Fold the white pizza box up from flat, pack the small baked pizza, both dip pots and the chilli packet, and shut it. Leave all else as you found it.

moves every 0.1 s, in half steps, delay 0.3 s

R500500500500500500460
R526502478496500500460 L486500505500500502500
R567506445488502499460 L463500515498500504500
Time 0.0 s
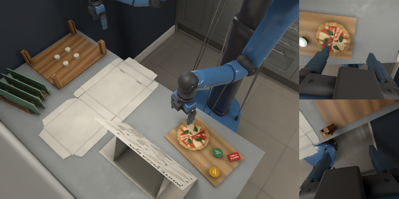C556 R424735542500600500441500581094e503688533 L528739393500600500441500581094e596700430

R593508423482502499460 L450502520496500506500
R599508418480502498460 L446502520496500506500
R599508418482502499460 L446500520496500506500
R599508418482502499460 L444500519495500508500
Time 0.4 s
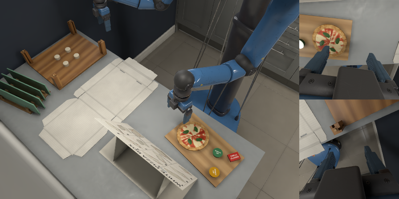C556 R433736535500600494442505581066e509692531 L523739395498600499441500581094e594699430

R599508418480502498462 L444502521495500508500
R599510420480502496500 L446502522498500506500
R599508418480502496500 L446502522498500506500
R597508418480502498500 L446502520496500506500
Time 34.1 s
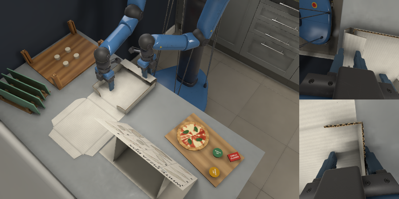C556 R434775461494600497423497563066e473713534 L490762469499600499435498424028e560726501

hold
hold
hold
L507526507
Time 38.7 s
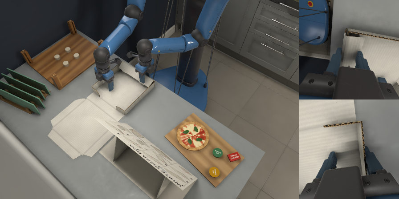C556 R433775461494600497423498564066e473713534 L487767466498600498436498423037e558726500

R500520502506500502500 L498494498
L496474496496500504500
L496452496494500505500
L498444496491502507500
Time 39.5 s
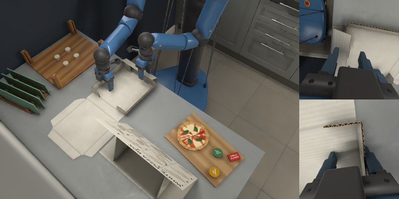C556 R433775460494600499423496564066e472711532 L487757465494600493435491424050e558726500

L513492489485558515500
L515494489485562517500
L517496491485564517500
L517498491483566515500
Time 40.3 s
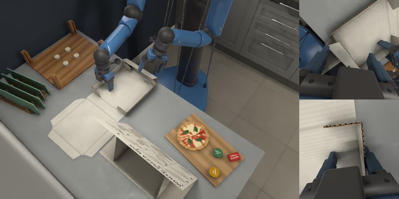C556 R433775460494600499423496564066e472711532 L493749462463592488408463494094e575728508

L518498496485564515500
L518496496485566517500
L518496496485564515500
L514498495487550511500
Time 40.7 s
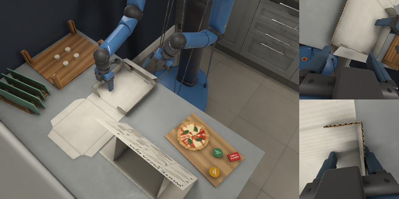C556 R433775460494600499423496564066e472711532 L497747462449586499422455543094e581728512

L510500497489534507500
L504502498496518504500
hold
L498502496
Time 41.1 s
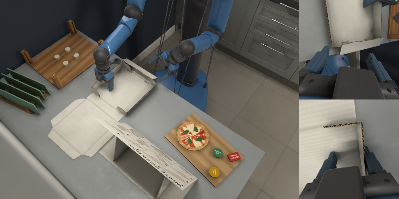C556 R433775460494600499423496564066e472711532 L501746461443581514455454577094e580728512

hold
hold
hold
hold
L500502496
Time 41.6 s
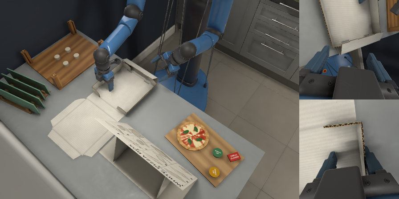C556 R433775460494600499423496564066e472711532 L502746461442580517462455581094e579728511

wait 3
L498530498488506499500
L498560498474510500500
L500568498470512502500
L500564498472510502500
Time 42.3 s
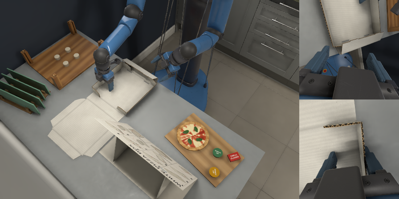C556 R433775460494600499423496564066e472711532 L502746461442580517462455581094e579728511

L494554501478508500500
L486540505486504499500
R500520504504502504500 L477524508496502500500
L473516512502500500500
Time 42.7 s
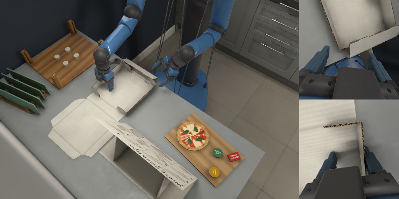C556 R433775460494600499423496564066e472711532 L503759461443582505470473591094e585728518

L471510514504498500500
L473510514506498499500
L474510502510498497500
L475510490516498497500
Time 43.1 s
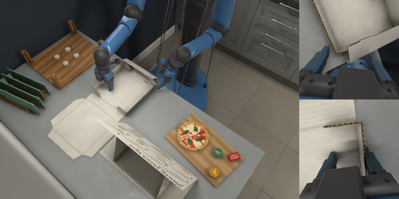C556 R433775460494600499424496564066e472711532 L499766464443582502471478593094e587727519

L473506482519498494500
L472504476517496489500
L470504475511494487500
L470506477507494485500
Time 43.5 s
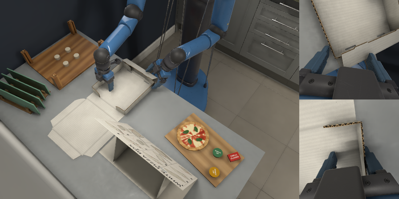C556 R433775460494600499424496564066e472711532 L494767465444583507469471591094e584728515

L477510484
L487510493498498496500
hold
hold
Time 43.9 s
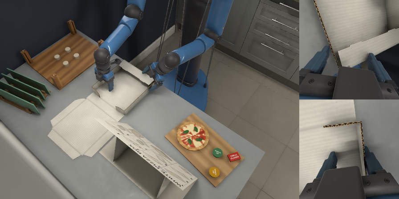C556 R433775460493600499424495565065e472711532 L490766461452586515464465586094e574728506

L492512497498498498500
L492514497
L492516497498496496500
L490516495499494494500
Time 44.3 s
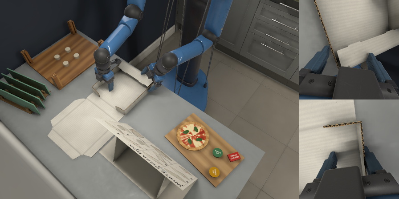C556 R433775460493600499424495565065e472711532 L489766460453587515463465586094e573728505

L490518495497494494500
L490518497497496494500
hold
L490516497496496496500
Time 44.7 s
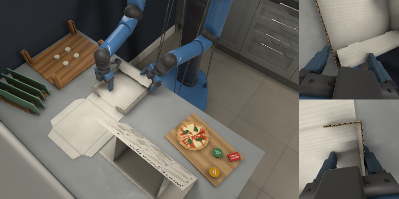C556 R433775460493600499424495565065e472711532 L488766459454587515460465585093e572728504

hold
hold
L487516493493492493500
L483516491491488489500
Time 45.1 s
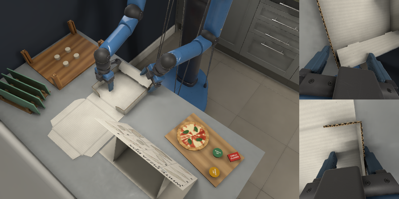C556 R433775460493600499424495565065e472711532 L488766459455588515460465584093e572728504

L479518488491486487500
R502522502 L479522486491484485500
L477526486491482483500
L475528486489478483500
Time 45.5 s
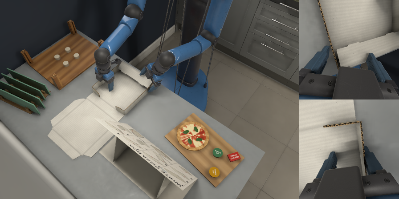C556 R433775460492600499424495565066e472711532 L488766459458590513456468584094e571728503

L479532488486476481500
L477534488486476481500
L475538488487480487500
L475538486
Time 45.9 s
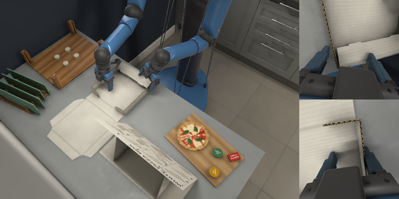C556 R433775460491600498424494565066e472711532 L488766459467594509448474581093e568727501

hold
hold
hold
hold
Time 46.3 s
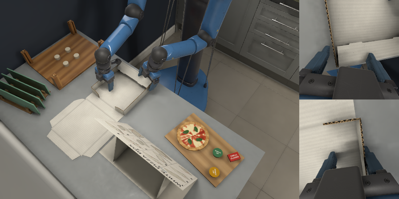C556 R433775461491600499424494565066e472711532 L488765459472596507444477580092e566727500

hold
hold
hold
hold
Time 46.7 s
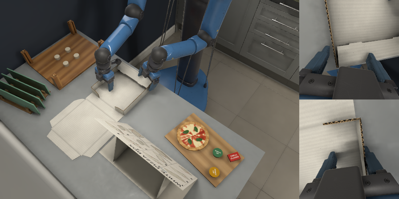C556 R433775461491600499424494565066e472711532 L488765459472596507444477580092e566727500

L481534488
L487532491
L493528491
R504520502 L495524494
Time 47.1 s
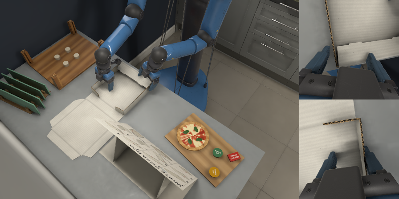C556 R433775461491600499424494565066e472711532 L488765459472596507444477580092e566727500

R502512502504498500500 L495524494
R500496502502498502500
R500462500500500504500
R500428498498498506487
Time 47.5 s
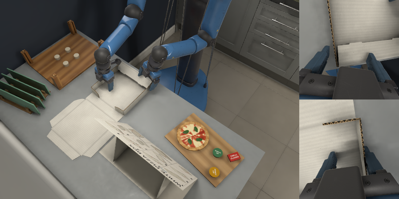C556 R433775461492600499424494565066e472712532 L488765459471596505442479578093e567727501

R506424502498488506500
R513440509498476504500
R524468522502456500500
R535492533506438499500
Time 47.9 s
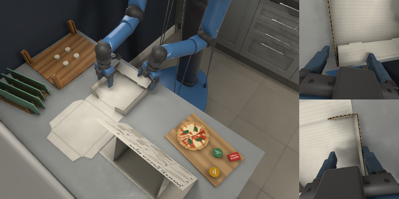C556 R434764461488599497423493564066e474713534 L487765459471596504441479578094e567727501

R541502538508430499500
R543504538508430499500
R543504538508430499500
R543504538508430499500
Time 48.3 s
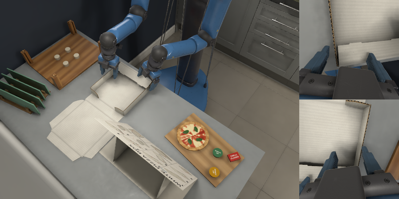C556 R441757467489599494405491531054e478717540 L487765459471596504440479577094e567727502

R543506540508428499500
R543506540508428499500
R543504540508430497500
R541506536506432497500
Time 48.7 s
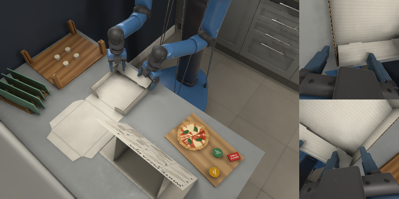C556 R451757476492600495403491477053e483722548 L487765459471596504440479577094e567727502

R530516527504448498500
R519524518504468500500
R507518507502484500500
hold
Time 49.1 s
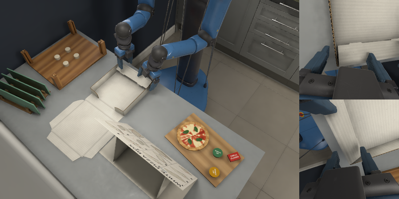C556 R461758485496600496428494431053e488725557 L487765459471596504440479577094e567727502

hold
hold
hold
hold
R494504496
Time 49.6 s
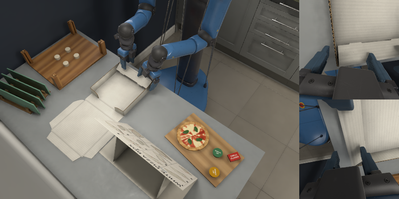C556 R463761486496600497436495424053e490726560 L487765459471596504440479577094e567727502

R493504493
hold
hold
hold
R496506498502500498500
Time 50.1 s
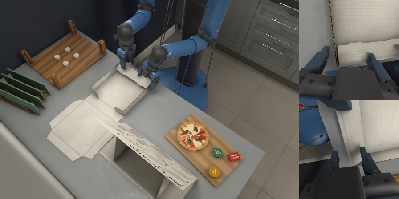C556 R463761486496600497435495424053e489726560 L487765459471595504440479577094e567727502

R494510498
R494512498500498498500
R494514498
R494514496
R492512495502500498500
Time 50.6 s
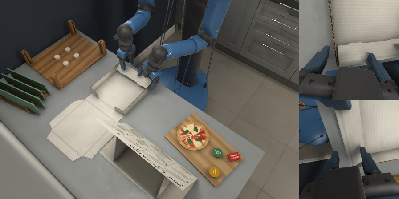C556 R462762486496600497435496424053e489726559 L487765459471595504440479577094e567727502

R492512497
R494512498500498498500
R494512498
R496514498
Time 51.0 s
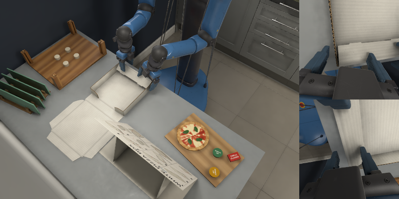C556 R462765486497600498436497423053e489726559 L487765459471595504440479577094e567727502

R498514500502500498500
R498514500
R498514500502500498500
R498512502
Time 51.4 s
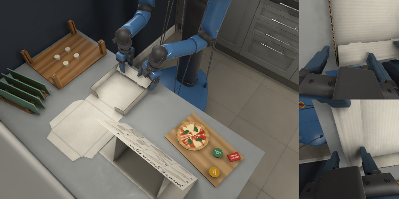C556 R461767486498600498437497423053e489726560 L487765459471595504440479577094e567727502

R500512502502500498500
R500514502
R502514502502500498500
R502514502
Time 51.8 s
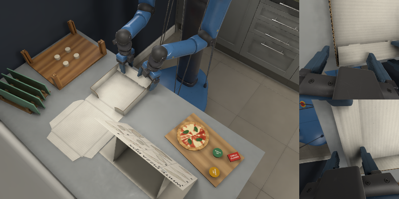C556 R462769486499600499437499423054e489726560 L487765459471595504440479577094e567727502

R502514502
R502512504502500498500
R502512504
R500510502
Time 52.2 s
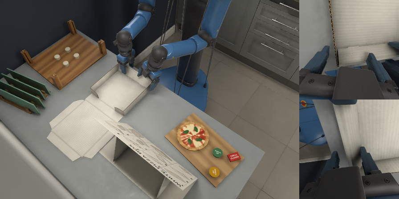C556 R462771487499600500437500423054e489726561 L487765459471595504440479577094e567727502

R498506500500500498500
hold
R498504498
R498504498500500500486
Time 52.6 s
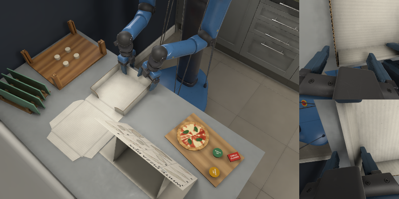C556 R463773488500600500437500423054e490726562 L487765459471596504440479577094e567727502

R496502496502500498500
R493502491504500496473 L500524498
R489502489 L500522498
R491502489502500498472 L500518498
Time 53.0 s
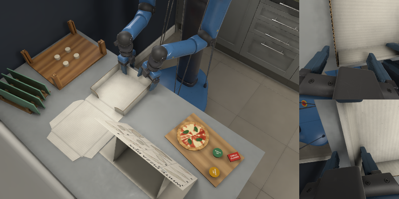C556 R463773488500600500437500422054e490726562 L487765459471596504440479577094e567727502

R495500494 L502516498
R498500498500500500475 L502512500
R500498500 L502512500
R502498502
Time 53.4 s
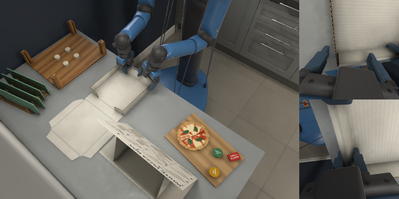C556 R462773486502600502437503423025e488726559 L487765459471596503440479577094e567727502

R502496502
R502496502
R502496502
R502496502
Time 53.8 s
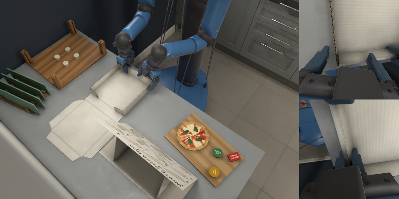C556 R462773487500600500437500423017e489726560 L487765459471596502439480577094e568728502

L502516498
R502500500 L502520498
R502502500 L502522498
R502504500 L502526498
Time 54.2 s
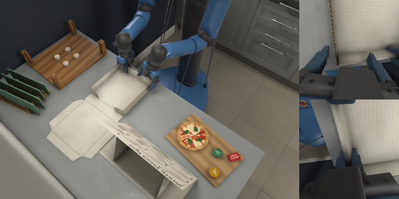C556 R462773487500600500437500423015e489726561 L487765459471596502439480577094e568727502

R502506500
hold
L502526498
hold
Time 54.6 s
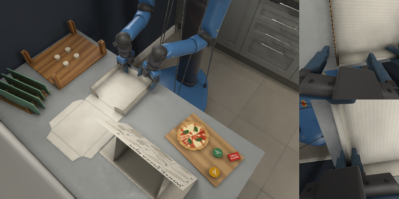C556 R462773487500600500437500423014e489726560 L487765459470596503440479577094e568727502

hold
R502504500509500493500 L504524498501498486500
R502502502513500489500 L504522500508498481500
R502502502515500487500 L504520500510498481500
R502500502515500487500 L504518500509500483500
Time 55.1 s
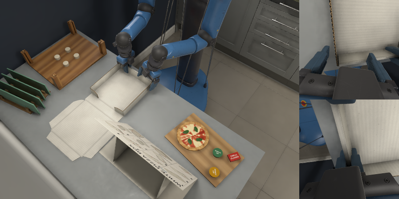C556 R462773487501600501437501423014e489726560 L487765459471596504440479577094e568727502

R502500502515500487500 L502516498503500486500
R502498502515500487500 L502514498
R502500502513500489500
hold
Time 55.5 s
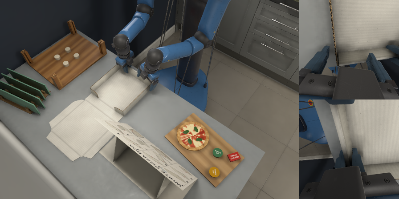C556 R462773487506600508437510423018e487725557 L488766459480597514438477575094e562726498

L502518498
R500504502 L502522498
R500506502 L502524498
L502528498
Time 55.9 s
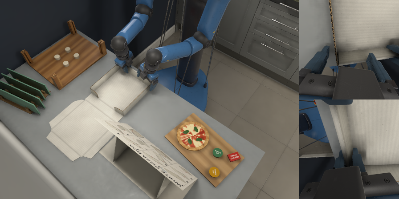C556 R462773487510599512438516423020e486724554 L488766459481597514438477575094e561726497

hold
hold
hold
L504518498
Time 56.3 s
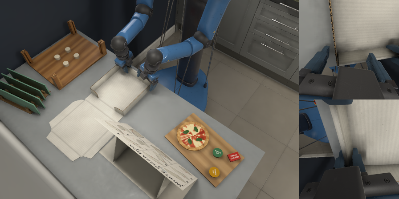C556 R462773487510599512438516423019e486724554 L488766459480597515438476575094e561726497

L504510498
L502502498
R500506502504500496500 L502496498
R500506500500500498500 L502494498
R498504500498500502500
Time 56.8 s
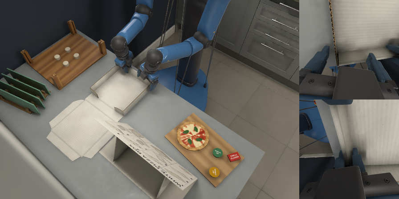C556 R462773487510599512438516423019e486724554 L488766459481597514437477574094e561726497

R498504498496500504500
R498502498496500504500
R498502500496500504500
R498500498494500505500
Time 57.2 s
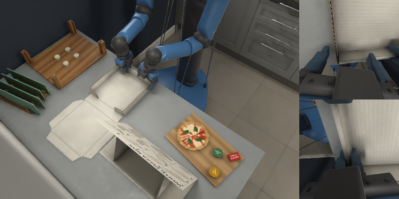C556 R462773487509599510438513423015e486725555 L488765459483598512437480575094e561726497

R498500498494500505500
R498498498494500505500 L500502500
R500498500496500504500 L500506500
R500500500 L500510500
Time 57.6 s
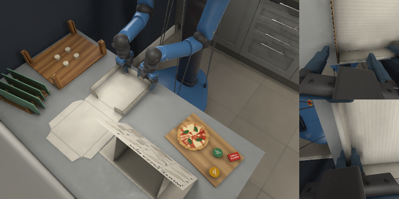C556 R462773487504600505437507423013e488725558 L488765459483598512437480575094e561726497

R500502500500500498500 L500516500
R500502500502500498500 L500520500
R502504500504500496500 L502524500
R502506500504500496500 L502528500
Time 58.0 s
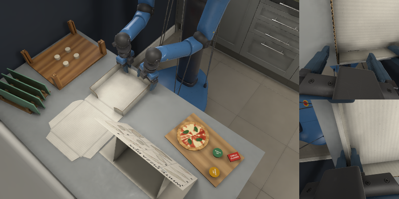C556 R462773487502600502437503423013e488726560 L488765459483598512437480575094e561726497

L502530500
L502528500
hold
hold
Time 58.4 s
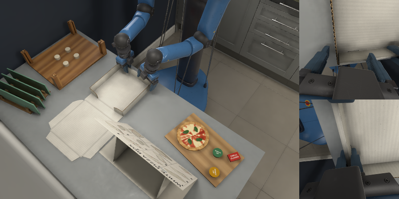C556 R462773487503600504437505423013e488725558 L488766459481597514438477575094e561726497

hold
hold
hold
R500506500e500490502 L502528500e503492508
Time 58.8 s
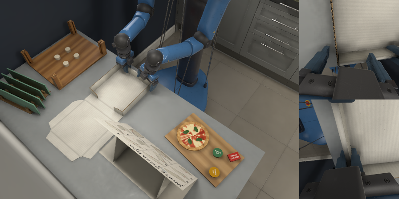C556 R462773487503600504437505423014e488725558 L488766459480597515438476574094e561726497

Re502480502 Le505482508
Re502474502 Le505476508
R500504500e502476502 L502526500e505476508
Re502480502 L504524500e505482508
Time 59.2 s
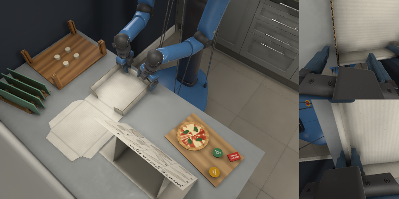C556 R462773487503600504437505423014e488725558 L488766459480597515438476574094e561725497

R502502500 Le503490506
hold
hold
L502488500
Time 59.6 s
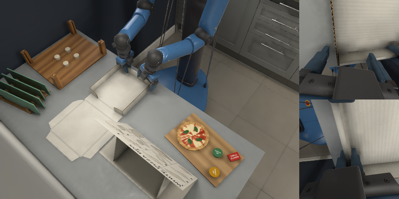C556 R462773487503600504437505423013e488720559 L488766459480597515438476574094e562720497

L502454502493502493460
L498446504492518495460
L499464508492538495460
L499484510492554495500
